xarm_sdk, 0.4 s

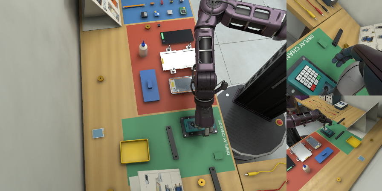R 424 -295 71, -1 0 -100, 77 64 0, 62, tips 13 2 104, 20 77 105, 5 76 105, -8 34 56, -18 33 50. Base. Camera 729 -367 901, -31 -20 -93, -53 85 -1
arm.set_servo_cartesian([424.2, -295.1, 71.2, -179.8, -0.3, 129.9])
arm.set_gripper_position(653)
arm.move_thumb(12.7, 1.9, 104.2)
arm.move_index(19.6, 76.5, 104.9)
arm.move_middle(5.4, 76.3, 105.3)
arm.move_ring(-8.4, 33.5, 56.0)
arm.move_little(-18.1, 32.9, 50.4)
base.move(0.0, 0.0, 0.0)

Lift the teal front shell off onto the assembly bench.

arm.set_servo_cartesian([422.3, -297.6, 66.2, -179.9, -0.3, 129.7])
arm.set_gripper_position(656)
arm.move_thumb(12.8, 1.6, 104.2)
arm.move_index(19.5, 76.6, 104.9)
arm.move_middle(5.4, 76.4, 105.3)
arm.move_ring(-8.5, 33.6, 56.0)
arm.move_little(-18.0, 32.7, 50.2)
